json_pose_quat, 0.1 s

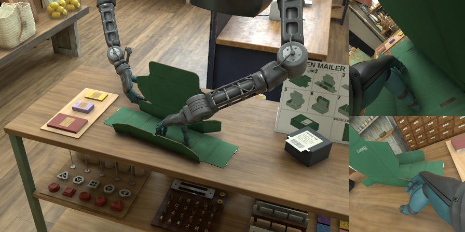R 338 -194 904, -37 76 -52, 92 22 -33, 41, tips 15 18 124, 21 75 125, 4 73 125, -13 75 122. L 480 37 855, -2 -3 -100, -2 100 -3, 95, tips 18 12 123, 20 -96 127, 5 -100 124, -13 -102 122. Base. Camera 1488 665 1776, -70 -44 -57, -53 85 1
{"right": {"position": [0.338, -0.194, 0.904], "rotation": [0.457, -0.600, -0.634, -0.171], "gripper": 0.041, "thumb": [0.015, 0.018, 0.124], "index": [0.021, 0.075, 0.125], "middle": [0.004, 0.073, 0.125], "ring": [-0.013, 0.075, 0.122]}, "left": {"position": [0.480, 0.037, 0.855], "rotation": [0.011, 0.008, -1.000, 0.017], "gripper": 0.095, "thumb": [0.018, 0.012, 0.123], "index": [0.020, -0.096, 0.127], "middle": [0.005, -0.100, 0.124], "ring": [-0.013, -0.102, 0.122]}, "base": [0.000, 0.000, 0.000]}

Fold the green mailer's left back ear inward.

{"right": {"position": [0.365, -0.190, 0.905], "rotation": [0.459, -0.598, -0.635, -0.172], "gripper": 0.042, "middle": [0.004, 0.076, 0.126]}, "left": {"position": [0.476, 0.041, 0.842], "rotation": [0.014, 0.008, -1.000, 0.020], "gripper": 0.081, "thumb": [0.015, 0.005, 0.125], "index": [0.021, -0.099, 0.126], "middle": [0.004, -0.100, 0.125], "ring": [-0.012, -0.101, 0.122]}, "base": [0.000, 0.000, 0.001]}
